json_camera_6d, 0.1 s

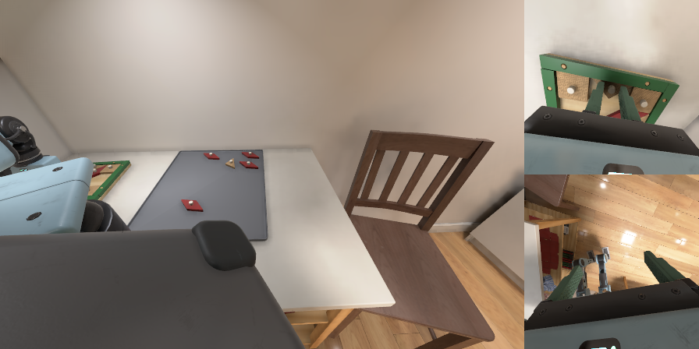R 349 236 -61, 0 80 60, 54 51 -67, 110. L -659 57 566, 0 79 61, -99 7 -9, 27. Base. Head 57 37. Camera 427, 0 -80 -60
{"right": {"position": [0.349, 0.236, -0.061], "rotation": [0.841, -0.327, 0.430, 0.541, 0.509, -0.670], "gripper": 0.110}, "left": {"position": [-0.659, 0.057, 0.566], "rotation": [0.109, 0.603, -0.790, -0.994, 0.068, -0.085], "gripper": 0.027}, "base": [0.000, 0.000, 0.000], "head": [0.999, 0.649]}

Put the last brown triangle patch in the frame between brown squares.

{"right": {"position": [0.349, 0.236, -0.061], "rotation": [0.841, -0.327, 0.430, 0.540, 0.509, -0.670], "gripper": 0.110}, "left": {"position": [-0.659, 0.055, 0.564], "rotation": [0.109, 0.602, -0.791, -0.994, 0.068, -0.085], "gripper": 0.027}, "base": [0.000, 0.000, 0.000], "head": [0.999, 0.649]}
